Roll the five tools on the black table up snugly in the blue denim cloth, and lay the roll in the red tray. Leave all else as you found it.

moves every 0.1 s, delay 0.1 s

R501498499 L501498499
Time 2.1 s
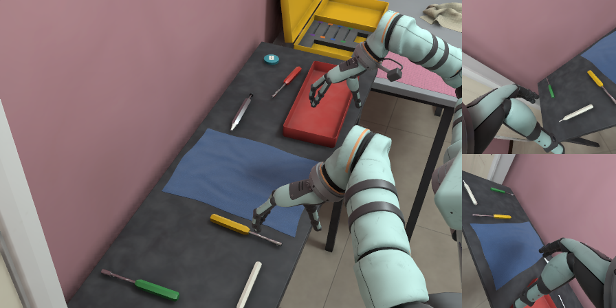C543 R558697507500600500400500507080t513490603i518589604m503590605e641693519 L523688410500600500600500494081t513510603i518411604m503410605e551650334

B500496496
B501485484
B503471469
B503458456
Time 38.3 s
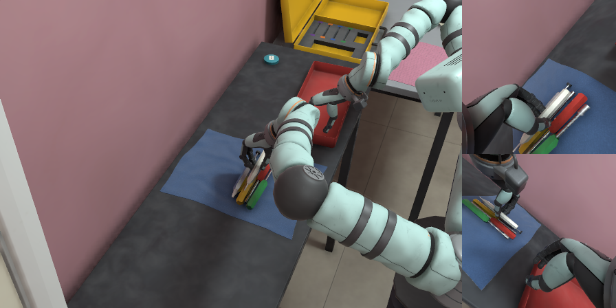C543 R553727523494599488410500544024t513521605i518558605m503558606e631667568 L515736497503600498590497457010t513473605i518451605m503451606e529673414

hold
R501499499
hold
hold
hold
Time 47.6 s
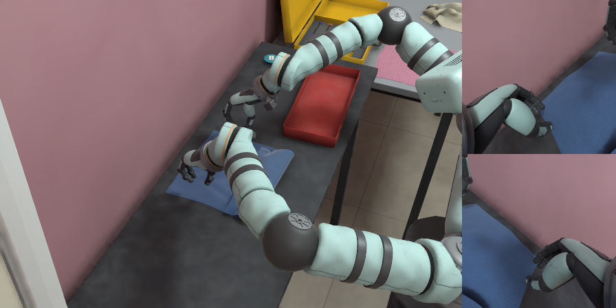C543 R501732531492599489410498543025t513521604i518558605m503558605e596674554 L479732483504599513590502457024t513479604i518442605m503442605e523680394

R479521511 L478521511
R491520504 L492520504
R499517500 L499518500
R502510499 L502511499
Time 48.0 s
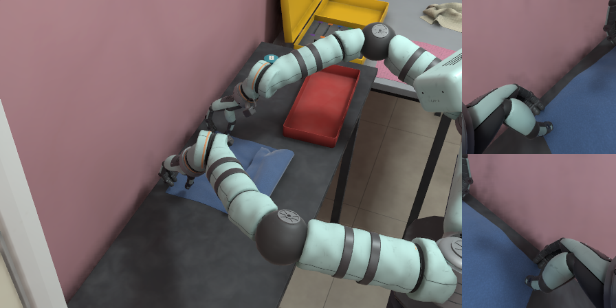C543 R492742535491599489410497543025t513521604i518558605m503558605e588683551 L470742488503599514590503456024t513479604i518442605m503442605e522688404

hold
hold
hold
Rt500502500i500498500m500497500 Lt500498500i500503500m500502500
Rt500504500i500495500m500496500 Lt500496500i500505500m500504500
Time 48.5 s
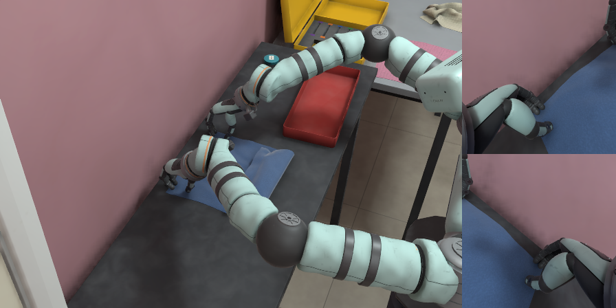C543 R492743535490599489410496543024t513521604i518558605m503558605e588684551 L470743488503599514590504457024t513479604i518442605m503443605e522690404

Rm500496500 Li500505500
Rt500504500i500495500m500496500 Lt500496501i500506500m500504501
Rt499504500i500495500m500496501 Li500506500m500504501
Ri500495500m500496501 Lt500495500i500506500m500504501
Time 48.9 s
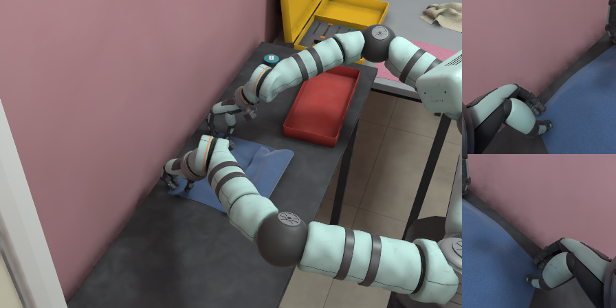C543 R492743535491599489410496543017t513523604i518553605m504553605e588684551 L470743488503599514590504457017t513477604i518448606m503447605e522690404

Rt499504500i500495500m500496501 Lt500493500i500506500m500505500
Rt500504500i500495500m500496500 Lt499493500i500506500m500505500
Rt500505500i500495500m500496500 Lt499493499i500506499m500505500
Rt500505500i500494500m500496501 Lt499492499i500507498m500505500
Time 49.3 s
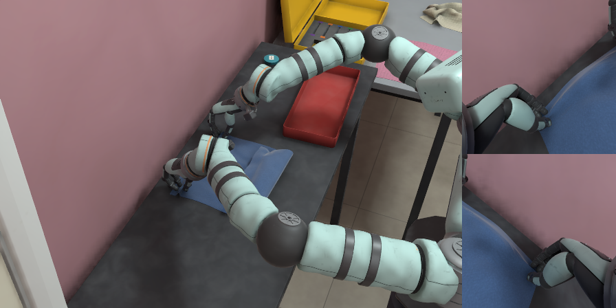C543 R492743535491599489410496543007t513527605i518547606m504548605e588684551 L470743488503599514590504457006t513472605i518454606m503453605e522690404

Rt500505500i500494499m500496501 Lt500496499i500507498m500505500
Rt500506500i500494499m500496501 Lm500505500
Rt500506499m500496500 Lt500490497i499503499m500502499
Rt500507499m500496500 Lt501479493i498508496m500505497
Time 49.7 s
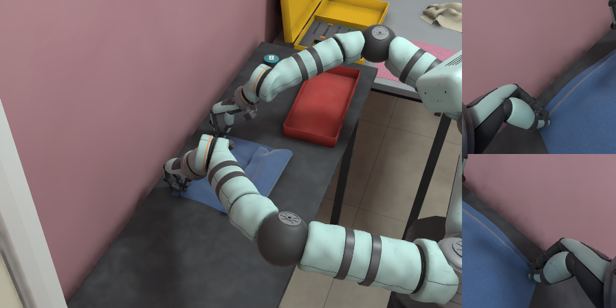C543 R492743535491599489410496543000t513530605i518542606m504542605e588684551 L470743488503599514590504457000t513471606i518460605m503457606e522690404

Rt501514496i498492497m500497499 Lt502470487i498514493m501508495
Rt502524490i497486493m500494496 Lt503468485i498517491m501510495
Rt504532485i497480490m501491495
hold
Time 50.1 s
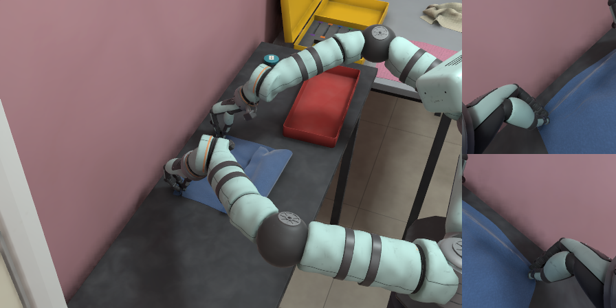C543 R492743535491599489410496543000t513532606i518541605m503540605e588684551 L470743488503599514590504457000t512467605i517459605m504459604e522690404

Lt504472486
hold
hold
R506493498 L505493497
R511484495 L511483495
